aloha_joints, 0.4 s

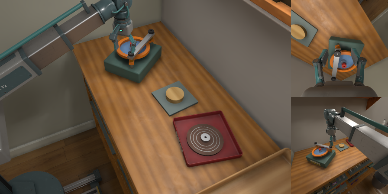R joints -7 107 125 125 0 -107 141, 726 83 221, 0 0 -100, -72 69 0, 67. Torso joints 614. Base. Camera 419 -774 916, 28 60 -75, 90 -44 -1
[-0.123, 1.863, 0.125, 0.125, -0.003, -1.860, 2.457, 0.69, 0.614, 0.000, 0.000, 0.000]

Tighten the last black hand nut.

[-0.034, 1.951, 0.079, 0.079, 0.001, -1.954, 1.780, 0.96, 0.614, 0.000, 0.000, 0.000]
